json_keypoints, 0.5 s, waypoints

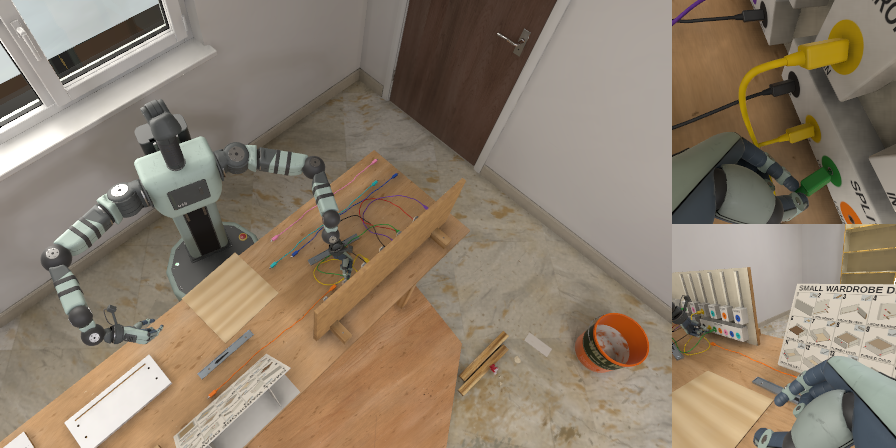R 503 -275 201, -38 69 -62, 87 49 1, 15, tips 12 21 104, 13 59 105, 5 37 62, -8 34 55. L 590 437 54, 78 -33 -53, 19 -68 71, 0, tips 13 -31 104, 14 -48 105, 5 -37 62, -8 -34 55. Base. Camera 1209 -30 1892, -41 26 -88, 46 89 5
{"right": {"points": [548.0, -357.9, 275.7, 487.6, -283.7, 201.1, 517.9, -266.8, 201.5], "thumb": [12.1, 20.5, 104.0], "index": [13.0, 59.0, 105.4], "middle": [5.0, 36.7, 62.0], "ring": [-8.4, 33.6, 55.3]}, "left": {"points": [496.3, 477.2, 117.1, 592.1, 430.5, 61.1, 588.4, 444.1, 46.9], "thumb": [12.8, -30.8, 104.3], "index": [13.5, -47.7, 105.2], "middle": [4.7, -36.6, 62.3], "ring": [-8.2, -34.1, 55.4]}, "base": [0.0, 0.0, 0.000]}

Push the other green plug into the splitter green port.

{"right": {"points": [547.2, -358.1, 275.9, 486.8, -283.9, 201.4, 517.1, -267.0, 201.8], "thumb": [12.3, 20.6, 104.0], "index": [12.9, 58.7, 105.4], "middle": [4.8, 36.2, 61.7], "ring": [-8.4, 33.6, 54.9]}, "left": {"points": [511.3, 481.6, 121.9, 607.2, 434.9, 66.1, 603.5, 448.6, 51.8], "thumb": [14.3, -42.8, 100.2], "index": [15.7, -35.8, 101.0], "middle": [5.1, -36.7, 57.6], "ring": [-8.2, -34.1, 52.4]}, "base": [-0.3, -0.1, 0.001]}
